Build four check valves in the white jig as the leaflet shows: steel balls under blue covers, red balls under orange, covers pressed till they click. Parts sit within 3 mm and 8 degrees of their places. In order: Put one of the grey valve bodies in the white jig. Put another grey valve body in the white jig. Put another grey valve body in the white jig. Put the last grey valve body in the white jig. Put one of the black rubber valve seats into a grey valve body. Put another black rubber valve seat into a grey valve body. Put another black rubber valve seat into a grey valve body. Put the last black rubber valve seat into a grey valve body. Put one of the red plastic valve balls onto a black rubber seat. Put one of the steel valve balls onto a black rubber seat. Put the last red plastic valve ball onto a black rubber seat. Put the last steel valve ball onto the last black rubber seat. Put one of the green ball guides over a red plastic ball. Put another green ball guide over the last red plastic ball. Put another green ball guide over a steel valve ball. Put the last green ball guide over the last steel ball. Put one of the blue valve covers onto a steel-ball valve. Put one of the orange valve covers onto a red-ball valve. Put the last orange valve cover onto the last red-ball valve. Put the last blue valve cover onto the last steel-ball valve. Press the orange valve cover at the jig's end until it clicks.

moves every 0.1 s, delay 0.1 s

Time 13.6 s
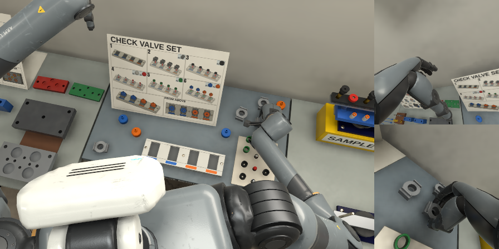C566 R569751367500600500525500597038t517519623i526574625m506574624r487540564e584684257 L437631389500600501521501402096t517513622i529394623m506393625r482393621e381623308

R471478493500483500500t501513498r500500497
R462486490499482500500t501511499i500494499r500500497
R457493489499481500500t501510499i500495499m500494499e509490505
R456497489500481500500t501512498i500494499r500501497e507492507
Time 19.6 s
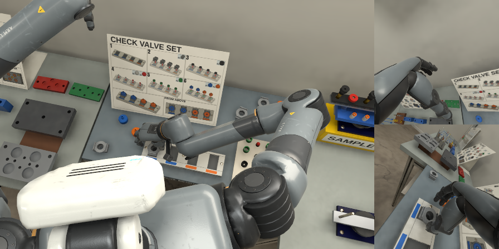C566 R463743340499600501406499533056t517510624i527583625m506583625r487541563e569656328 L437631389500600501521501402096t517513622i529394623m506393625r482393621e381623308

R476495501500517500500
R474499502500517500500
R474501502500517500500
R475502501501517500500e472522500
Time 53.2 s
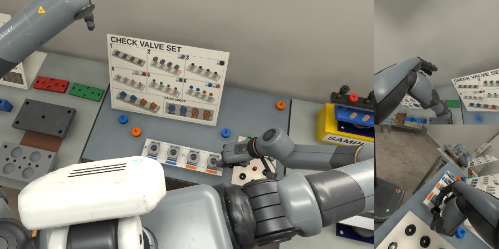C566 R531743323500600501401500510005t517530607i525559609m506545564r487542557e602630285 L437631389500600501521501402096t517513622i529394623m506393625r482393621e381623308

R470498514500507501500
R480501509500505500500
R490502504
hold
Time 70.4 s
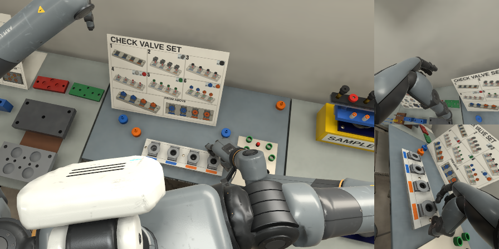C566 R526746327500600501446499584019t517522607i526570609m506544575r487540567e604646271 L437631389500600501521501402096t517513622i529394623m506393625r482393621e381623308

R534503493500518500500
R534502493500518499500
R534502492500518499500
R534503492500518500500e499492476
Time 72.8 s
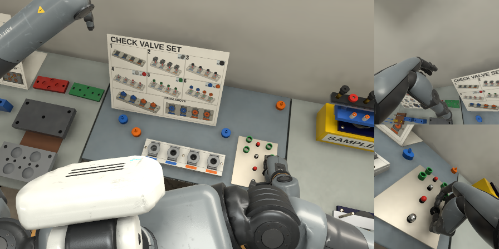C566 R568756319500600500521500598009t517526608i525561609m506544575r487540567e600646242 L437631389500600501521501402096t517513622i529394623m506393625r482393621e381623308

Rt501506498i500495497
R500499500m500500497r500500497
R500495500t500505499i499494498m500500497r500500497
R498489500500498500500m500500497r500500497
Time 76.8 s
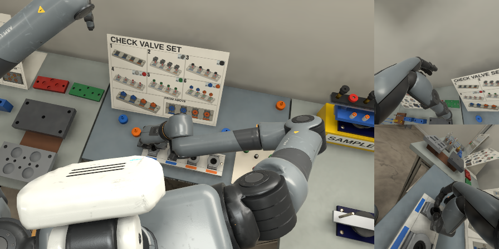C566 R464750340499600501402499520006t517529608i525559609m506545563r486543556e571670318 L437631389500600501521501402096t517513622i529394623m506393625r482393621e381623308

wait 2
Rt501503499i500497498
Rt501500500i500499500
Rt500499500i500501500
R500499500t500498500i500502500
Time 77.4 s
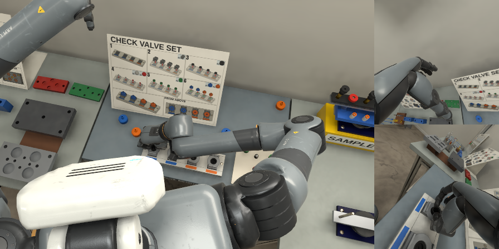C566 R464750340499600501402499520006t517529608i525559609m506545563r486543556e571670318 L437631389500600501521501402096t517513622i529394623m506393625r482393621e381623308

R500494500t499497500i500503500
R500487500t500497500i501503500
R500478500t500493501i501509500m500499505r500498504
R499472499t501496500m500500506r500497506
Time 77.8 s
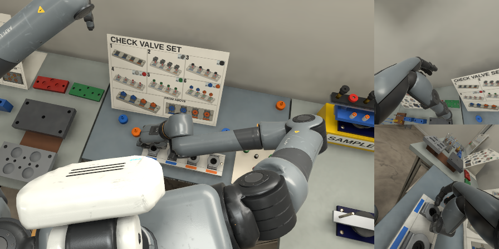C566 R465747340499600501402499520010t517526608i525562609m506545563r486543556e572669319 L437631389500600501521501402096t517513622i529394623m506393625r482393621e381623308

R500481499t501498500m500500506r500498507
R500493500m500500506r500499506
Rt500501500m500500505r500500505
Rm500499504
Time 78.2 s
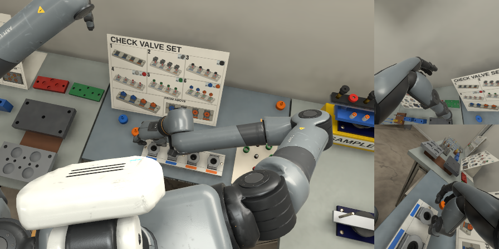C566 R465740340499600501402499520018t518522608i526569609m506545570r487541563e574665320 L437631389500600501521501402096t517513622i529394623m506393625r482393621e381623308

Rm500500503r500500502
Ri500501501
Rt500496506i500506508m500500509
Rt499485514i501519515m500509529
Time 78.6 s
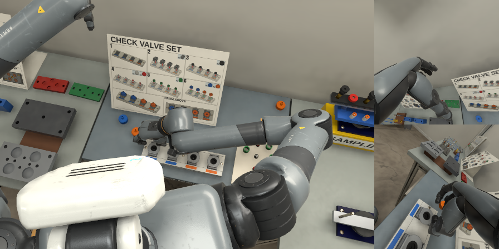C566 R465740340499600501402499520017t517523608i526570610m506544575r487540567e574665320 L437631389500600501521501402096t517513622i529394623m506393625r482393621e381623308

Rt499472514i502530513m500537545
Rt500469508i502526506m500560540
Rm500548522
Ri501507499m500530504
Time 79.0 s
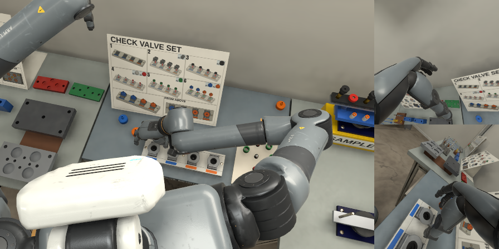C566 R465740340499600501402499520083t516494623i529601625m506586624r487540567e574665320 L437631389500600501521501402096t517513622i529394623m506393625r482393621e381623308

Rm500513499
Ri500503499
Rt500499500m500504500
Rt500505501i500497501m500498500
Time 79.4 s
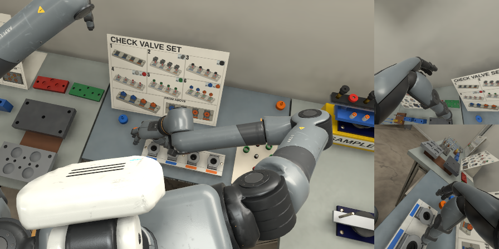C566 R465740340499600501402499520096t517488622i529606623m506607624r487540567e574665320 L437631389500600501521501402096t517513622i529394623m506393625r482393621e381623308

R508500498500501500500t500511501i499490501m500492500
R519500495500502500500t500514501i498484501m500487500
R532501493500502500500t500512501m500487500
R543502491500503500500i499489500m500487500
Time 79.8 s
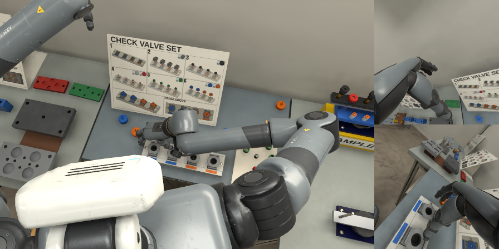C566 R470740339499600501402499522081t517498623i528593625m506597624r487540567e577663318 L437631389500600501521501402096t517513622i529394623m506393625r482393621e381623308

R549502489500504500500i499488500m500488500
R550502488500504500500t500502498i499487500m500488500
R549502489500504500500t500507499i499488500m500488500
R548502490500504500500t500510500i499488500m500488500
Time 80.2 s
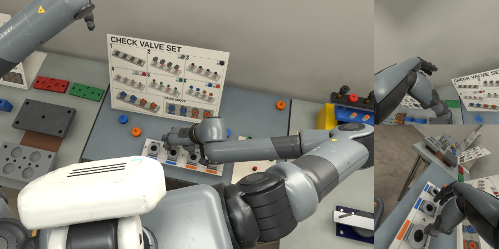C566 R491741335499600501404498527059t517504624i526579625m506582624r487540567e591654306 L437631389500600501520501402096t517513622i529394623m506393625r482393621e381623308

R549502490500504500500t500511500i499490500m500488500
R549502490500504500500t500511500i500495500m500493500
R549502490499504499500t500511500i500497500m500495500
R549502490499504499500t500511500m500497500
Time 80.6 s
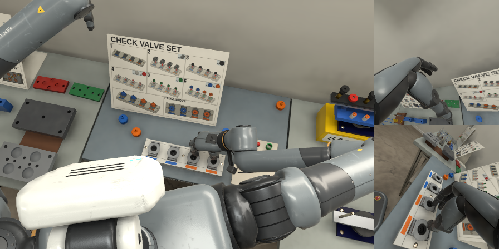C566 R513741331499600501406498533035t517517624i525569625m506570624r487540567e600640294 L437631389500600501521501402096t517513622i529394623m506393625r482393621e381623308

R544502491500504500500t500501500i500497500
R537502492500503500500t499500500i500499500m500499500
R533502492500502500500t500501500
R532502493500502500500t500506499i500499500m500498500r500500499
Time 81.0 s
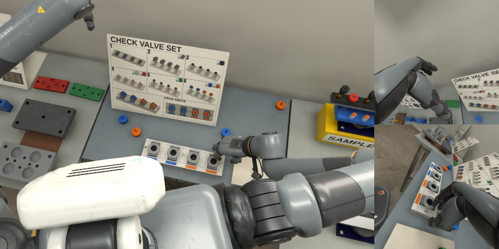C566 R531742327499600501408499538028t517522624i525566625m506567624r487540567e602629284 L437631389500600501521501402096t517513622i529394623m506393625r482393621e381623308

R532502493500503500500t500504500i500501500m500499500r500499500
R533502493500503500500
R536505492500503500500i500501500m500501500r500500501
R538508492500503500500
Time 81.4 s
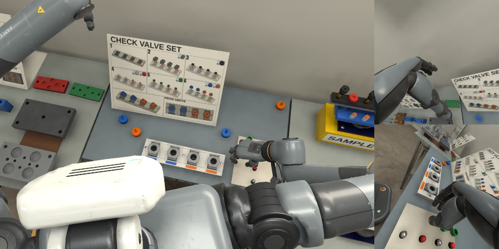C566 R546743324499600501409499542024t517526624i525567625m506566624r487540567e604625276 L437631389500600501521501402096t517513622i529394623m506393625r482393621e381623308

R530510494500503500500
R519512496500502499500
R509509498
hold
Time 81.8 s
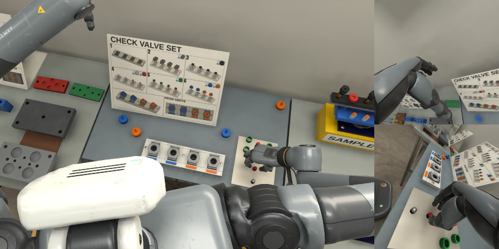C566 R558748322499600501411499545025t517526624i525567625m506567624r487540567e604626271 L437631389500600501521501402096t517513622i529394623m506393625r482393621e381623308

hold
hold
hold
hold
hold
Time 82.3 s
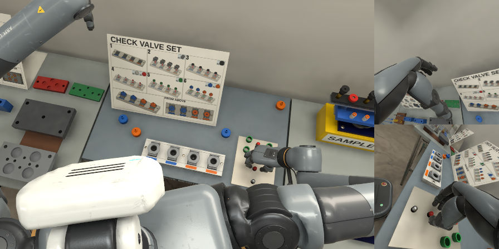C566 R558748322500600501411499545025t517526624i525567625m506567624r487540567e604626271 L437631389500600501521501402096t517513622i529394623m506393625r482393621e381623308

R501509500t500503500i500498500m500499500
R501517500t500506500i500495500m500495500
R499512501t500506500
Rt500506500i499495500m500495500
